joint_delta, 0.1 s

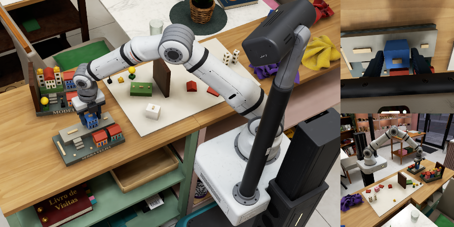R joints -47 47 84 0 49 46, 480 458 88, -1 0 -100, 1 -100 0, 52. Torso joints 530. Base. Camera -591 812 1437, 54 -36 -76, -50 -86 5

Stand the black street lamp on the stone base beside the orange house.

R501491498500511499500
